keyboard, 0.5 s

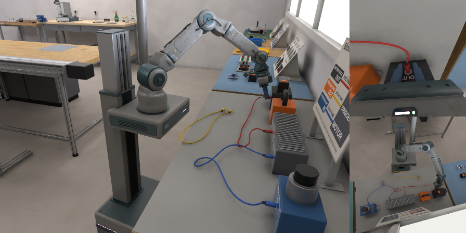R 517 510 1339, 29 95 -10, 32 0 95, 28. Base. Camera 566, 0 43 90, 100 0 0

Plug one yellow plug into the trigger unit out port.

> a25 r21 s8 q4
